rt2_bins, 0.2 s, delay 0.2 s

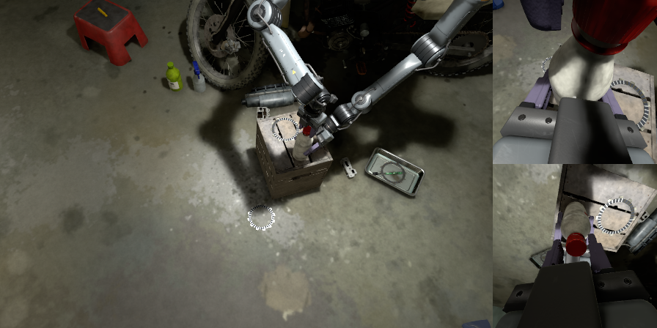R 417 -79 503, 0 1 -100, -38 -92 -1, 44. L 417 -81 378, 63 -53 -57, -64 -77 0, 69. Base. Camera 1149 5 1613, -40 -19 -90, -42 91 0

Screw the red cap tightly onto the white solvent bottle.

0 128 128 128 127 128 207 137 128 128 128 128 128 128 90 128 128 128
